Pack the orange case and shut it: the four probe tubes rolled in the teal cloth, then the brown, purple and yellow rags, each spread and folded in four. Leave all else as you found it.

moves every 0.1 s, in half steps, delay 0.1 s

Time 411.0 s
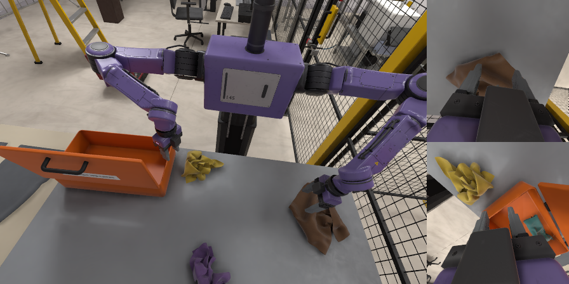C552 R474658356499600500440499420043e410589404 L600680322475597504514500599069e665588374

R615500483499526497500e564444382
R596500486499522497500e561458407
R567500490499516497500
R543500494499510497500
R522500495499506497500
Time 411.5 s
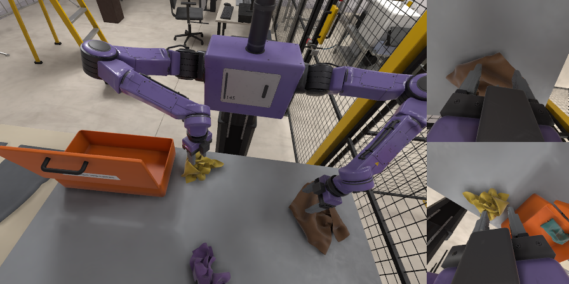C552 R496658353499600501427499432043e423580384 L600680322474597504514500599069e665588374

hold
hold
hold
L502498501500498500500
L502496501501494498503
L506494501501488498500
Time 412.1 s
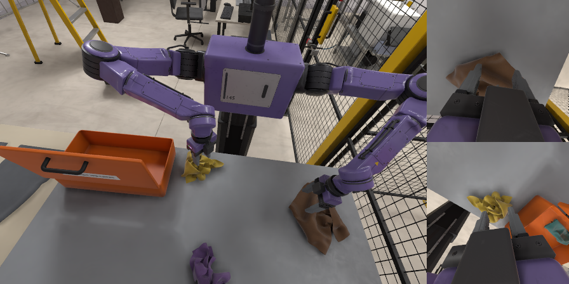C552 R497658352500600500426500433043e423579383 L600680322474597504513500599069e665588375

L508492502502480496500
L513490502502472496500e509506518
L514486503504466495500e510506520
L517486502505462494500e512508521
L517486502505462494500e507502517
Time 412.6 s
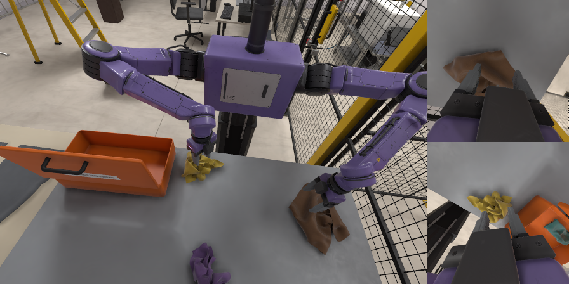C552 R497658352500600500426500433043e423580383 L602678322477597501493498600072e667589378

L517486502505462494503e507500517
L517484502503462493500
L517484502503462493500
L516484503504460495500
L516486503504460495500
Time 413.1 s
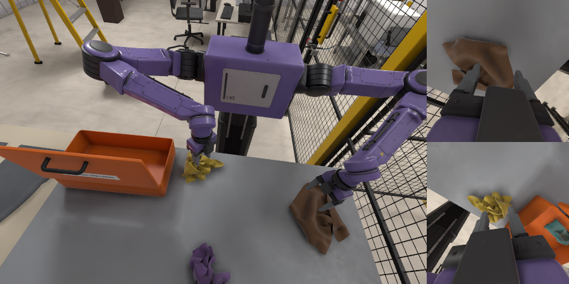C552 R497658352500600500426500433043e423580383 L606674323482598498463496593075e669589382

L517486502505462494500e504496511
L519486502505462494500e502492510
L519486502505462494504e500488509
L519484502503462493500e498482508
L518484504503462493500
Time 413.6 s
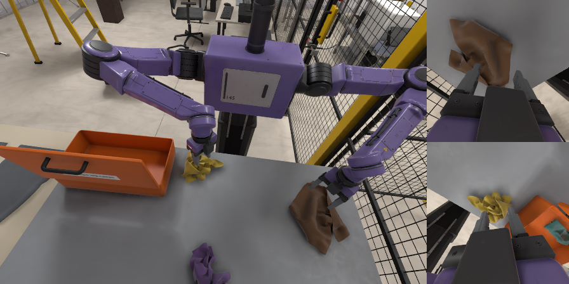C552 R497658352500600500426500433043e423579383 L610672323486599496439494579080e669588385

L518484504505460494500
L518486504505460494500
L517486502505462494500
L517484502504462495503
L516484503504462495500e479444498
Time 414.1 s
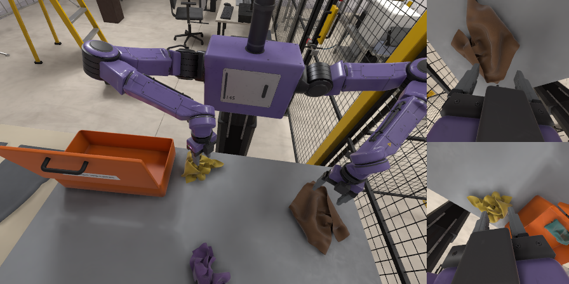C552 R497658352500600500426500433043e423579383 L614668324493600496418496556079e668581386

L518484504503460495500e466424497
L518484504505460494500e458418491
L516484503505462494500e455428492
L514486503504468495500e461444492
L512490503503474495503e470458497
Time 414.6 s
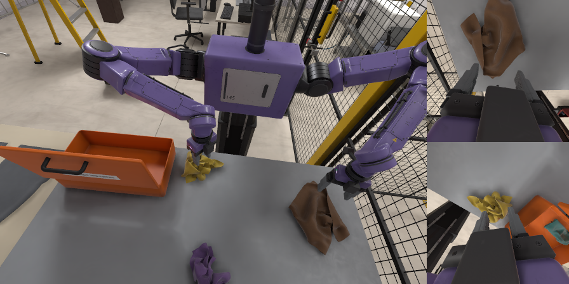C552 R497658352500600500426500433043e423579383 L618664325498600499403499526082e659564384

R500498500 L510492503502482496500e480472499
L505496503501488498500e487484498
hold
hold
L500500500
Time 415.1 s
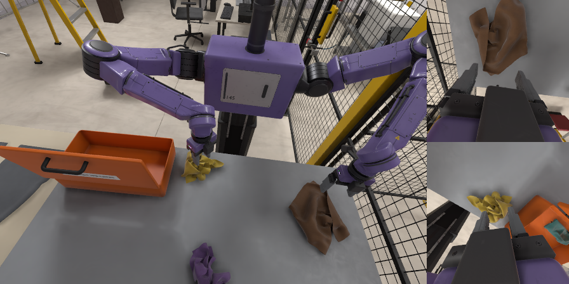C552 R497658352500600500426500433043e423579383 L620663325500600499401500514085e656560384

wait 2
L502504505500500500497
L502512510500500500490
L502524519
L504536529502500501490e490492493
L505550540e476478486
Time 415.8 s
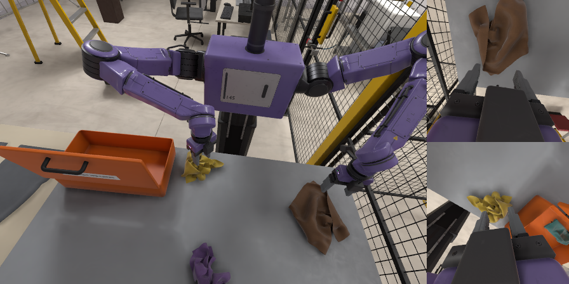C552 R497658352500600500426500433043e423579383 L620665327500600499401500514075e656560384

L507562550500500500489e461470475
L507568554e453470464
L508568557500500500489e458482458
L508568557
L509568555500498500493
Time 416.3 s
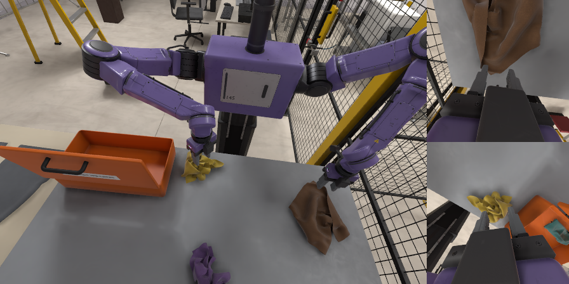C552 R497658352500600500426500433043e423579383 L622680339500600500401500514043e647555376

L508562548500498500500
L505550540e485516462
L501534530e496516476
L502520519e500512487
L500510509e499506493
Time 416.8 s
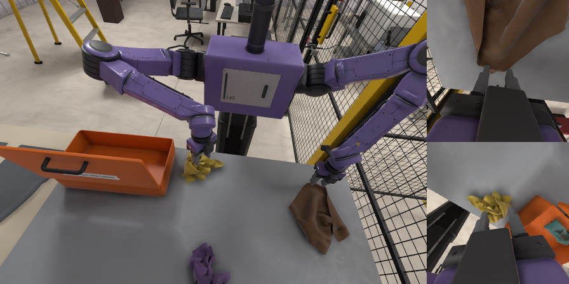C552 R497658352500600500426500433043e423579383 L623692347500600500401500514036e644558368

L500504504500500500497e499502497
L499500502502500501497
hold
hold
hold
